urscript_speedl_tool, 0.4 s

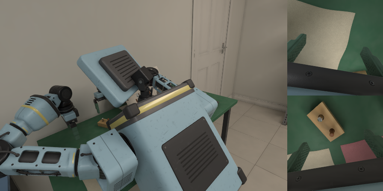R -285 466 926, 1 100 0, 76 -1 64, 110. L -389 445 650, 1 100 0, -62 0 78, 110. Base. Camera 1395, -4 40 92, 100 9 0

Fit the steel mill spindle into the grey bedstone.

speedl(in_tool([0.000, 0.000, 0.000, 0.00, 0.00, 0.00]), a=5) # right
rq_move(0) # right
speedl(in_tool([0.000, 0.000, 0.000, 0.00, 0.00, 0.00]), a=5) # left
rq_move(0) # left
set_base([0.023, 0.044, 0.016])
